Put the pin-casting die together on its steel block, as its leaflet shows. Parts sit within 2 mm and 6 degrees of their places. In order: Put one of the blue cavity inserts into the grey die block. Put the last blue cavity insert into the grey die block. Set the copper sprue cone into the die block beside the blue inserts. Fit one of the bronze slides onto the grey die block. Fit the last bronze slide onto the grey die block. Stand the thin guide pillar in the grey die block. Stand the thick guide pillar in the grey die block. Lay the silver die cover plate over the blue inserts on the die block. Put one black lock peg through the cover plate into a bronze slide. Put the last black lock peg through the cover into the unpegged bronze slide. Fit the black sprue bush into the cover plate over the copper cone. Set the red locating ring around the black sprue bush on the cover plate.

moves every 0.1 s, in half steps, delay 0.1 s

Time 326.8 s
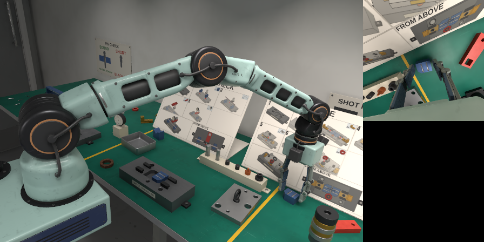C525 R598643433500600500564500423059e517542415

R500502500500500500474
hold
hold
hold
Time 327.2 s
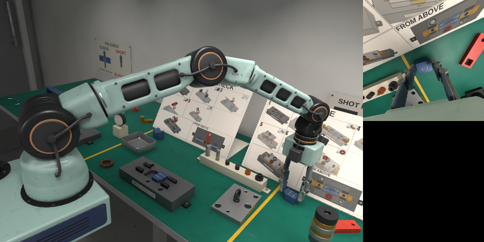C525 R598643433500600500564500423045e517542415

hold
hold
R497494499
R494472501500502500500
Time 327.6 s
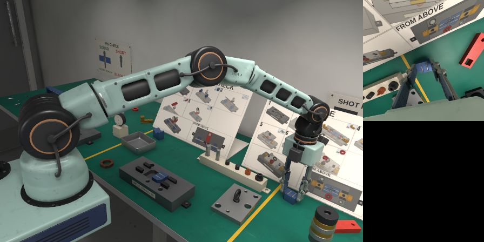C525 R598643433500600500564500423043e517542415

R486444503500506500500
R455424505500516500500
R423422507500526500500
R398434511498536501500
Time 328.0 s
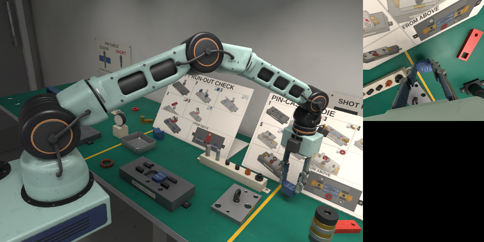C525 R593633433500600501559500420043e512531416

R386454513499540503500e411408532
R379472514499542503500e412422529
R379480514499544503500
R378482515499544503500
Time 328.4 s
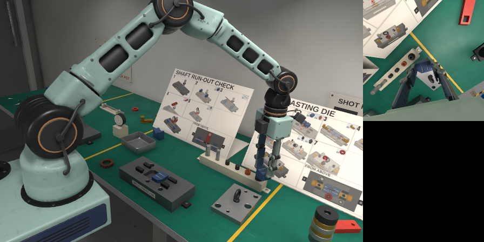C525 R569623436501600501534500406043e493510422

R375484514499544503500
R377486513499544503500
R378486515499544503500
R379486514499544503500
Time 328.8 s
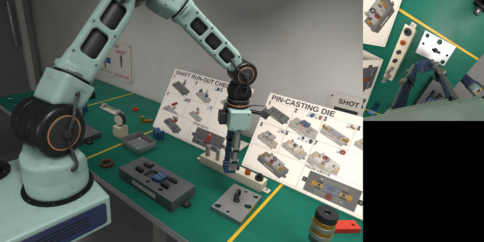C525 R542620438501600500501500400043e474496423

R378486515499544503500
R375486514499544503500
R379490514500544500500e418470474
R379500514500542500500
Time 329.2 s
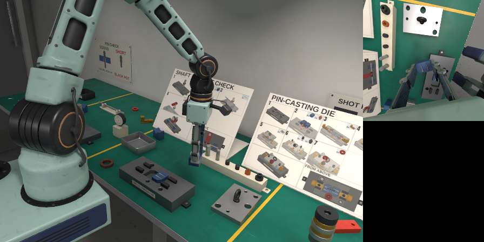C525 R516617441500600500468500405043e455487418

R378512515499542503500
R394536511499538503500
R413558510501532502500
R449560506501520502500
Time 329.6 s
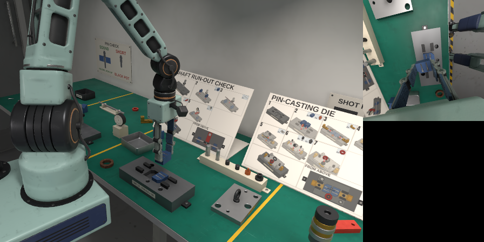C525 R490620444501600499441500419043e441484415

R479550502
R496528502
hold
hold
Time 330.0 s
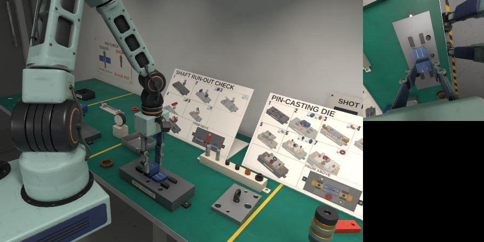C525 R483631445500600499434499425043e441487422

hold
R499502498
R499506498
R499508498
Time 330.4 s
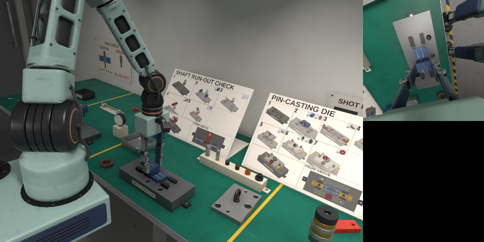C525 R483631445500600500434500425043e441488422

R500506500
R502506499
R502504499
R500502500
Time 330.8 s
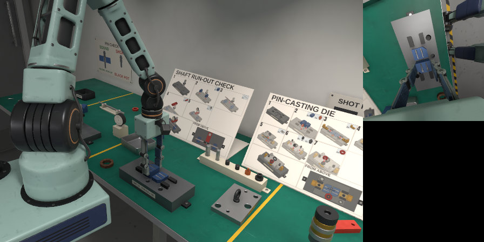C525 R483633444500600500434500425043e442488423

hold
hold
R500510500
R500520500
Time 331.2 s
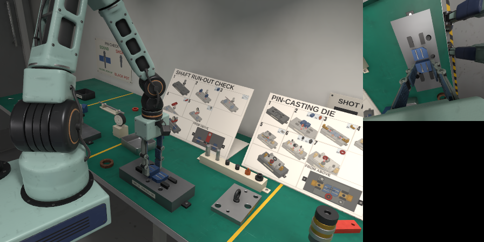C525 R483634444500600500434500425043e443489424

R500514500
hold
hold
R500502500500500500510
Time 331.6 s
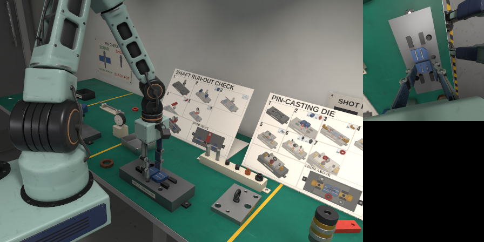C525 R483636444500600499434500425043e444490426

R500502500500500500506
hold
hold
R500486500
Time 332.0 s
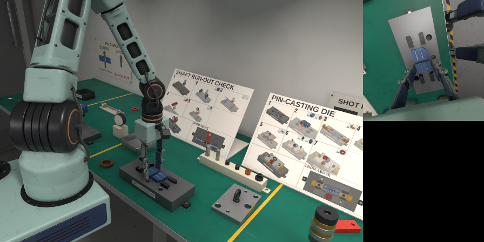C525 R483637444500600499434499425050e444490426

R503462501
R519440502
R547428505
R578436508
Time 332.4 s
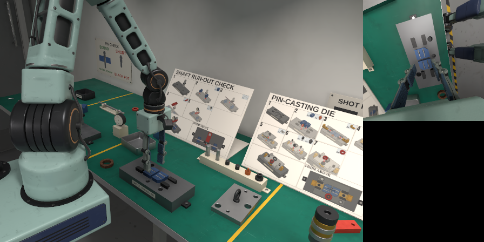C525 R486627445500600500434500425049e441487421

R600456512
R612476513
R616492513
R613500515e556542550
